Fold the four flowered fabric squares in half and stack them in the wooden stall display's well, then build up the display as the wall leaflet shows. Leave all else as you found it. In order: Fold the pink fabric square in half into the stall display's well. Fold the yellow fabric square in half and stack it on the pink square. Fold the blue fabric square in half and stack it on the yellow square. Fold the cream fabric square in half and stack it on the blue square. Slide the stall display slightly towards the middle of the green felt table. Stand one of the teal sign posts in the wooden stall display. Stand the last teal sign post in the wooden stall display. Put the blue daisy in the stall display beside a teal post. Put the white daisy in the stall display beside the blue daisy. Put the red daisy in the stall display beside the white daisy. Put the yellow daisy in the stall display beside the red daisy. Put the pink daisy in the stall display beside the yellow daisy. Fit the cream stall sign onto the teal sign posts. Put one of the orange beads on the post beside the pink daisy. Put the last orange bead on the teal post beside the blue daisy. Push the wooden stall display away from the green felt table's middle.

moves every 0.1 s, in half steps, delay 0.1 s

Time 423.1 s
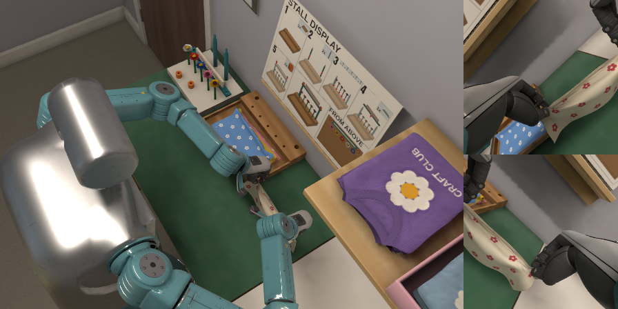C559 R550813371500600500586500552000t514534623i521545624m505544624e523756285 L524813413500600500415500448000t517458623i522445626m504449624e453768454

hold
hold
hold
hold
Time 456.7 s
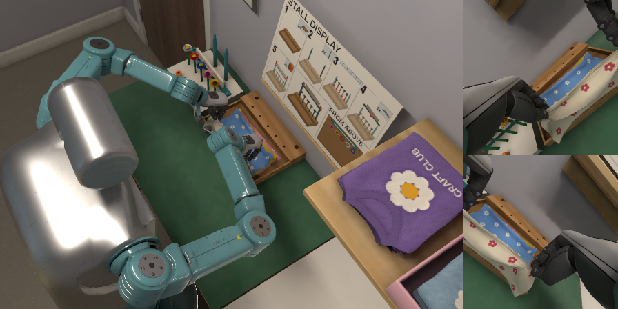C559 R518816436500600500586500552000t514534623i521545624m505544624e516768352 L493819477500600500415500448000t512459625i522451625m504449626e404760490

hold
R498500498
L500500500
R500500500
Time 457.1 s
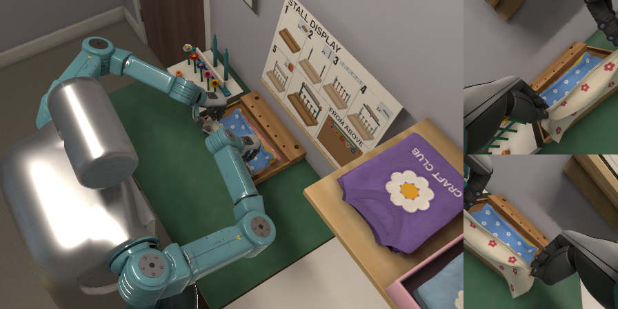C559 R517816435500600500586500552000t514534623i521545624m505544624e516769351 L492819476500600500415500448000t512459625i522451625m504449626e403760490

hold
hold
hold
hold
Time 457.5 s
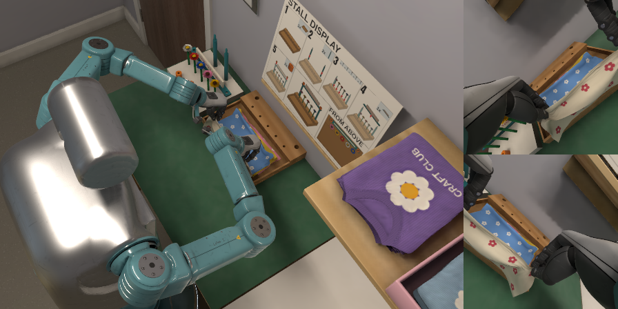C559 R517816435500600500586500552000t514534623i521545624m505544624e516769351 L492819476499600500415499448000t512459625i522451625m504449626e403760490

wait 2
R500504500e502494502 L500502500
R502506502 L500506500
R504510501 L502510502
R504512501 L504510501
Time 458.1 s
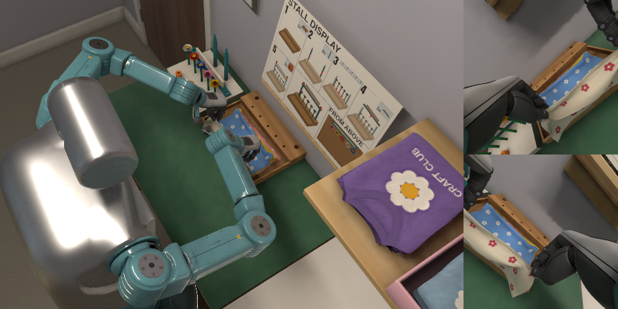C559 R517817436500600500586500552000t514534623i521545624m505544624e516768352 L492820476499600500415499448000t512459625i522451625m504449626e403760490

R507514503 L504512501
R507516505 L505514503
R512518508 L509518506
R514520510 L512518508
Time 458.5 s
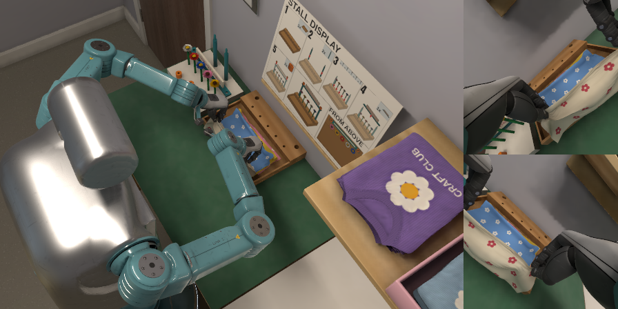C559 R518820436500600500586500552000t514534623i521545624m505544624e515769352 L493823477499600500415499448000t512459625i522451625m504449626e404761489

R518518509 L514518508
R518518509 L514516508
R518516511 L516516509
R519516513 L516516509
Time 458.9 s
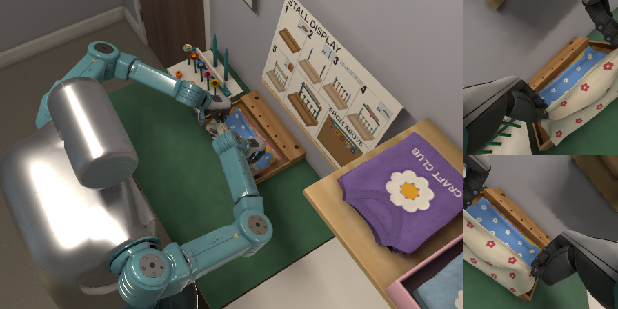C559 R521824438500600500586500552000t514534623i521545624m505544624e514770353 L495826478499600500415499448000t512459625i522451625m504449626e406763488

R521514513 L516514509
R520514511 L516514509e514500498
R520516511 L516512509
R518516511 L516512511
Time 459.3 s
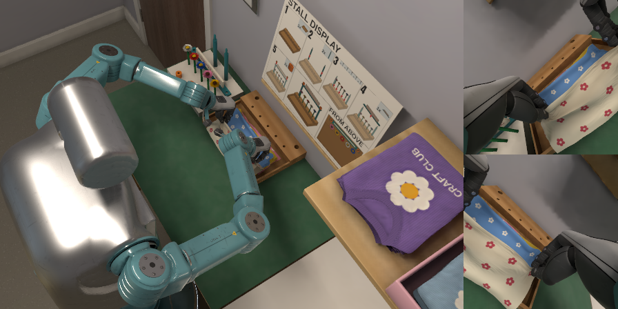C559 R526828441500600500586500552000t514534623i521545624m505544624e512770355 L499830481499600500414499448000t512459625i522451625m504449626e409764487

R519516513 L516514509500500498500
R518516511 L516514509
R518514511 L516512509
R516514511 L516510507
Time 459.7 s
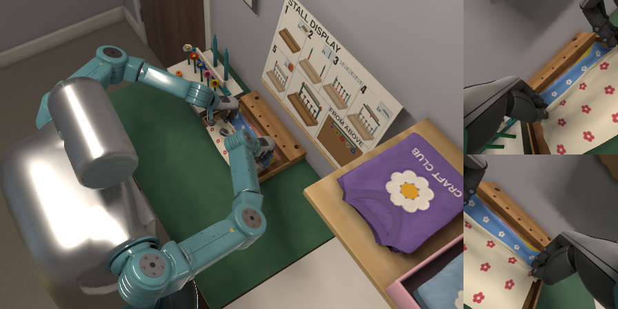C559 R530831443500600500586500552000t514534623i521545624m505544624e510770358 L503833483500600500415500448000t512459625i522451625m504449626e412765486

R516512509502500498500 L513510506502500498500
R512512508 L509510506
R511510506 L509508505
R511508506502500498500 L509506505502500500500
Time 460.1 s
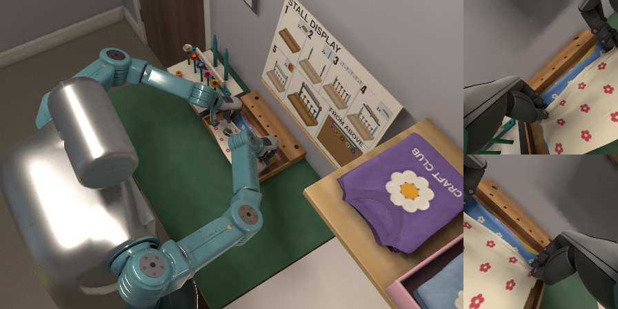C559 R533833445500600500586500552000t514534623i521545624m505544624e508771360 L505835484501600500415501448000t512459625i522451625m504449626e414766485

R509506506 L507504505
R507506505 L505504505
R505504503 L504504501500500498500
R504504501 L502502502
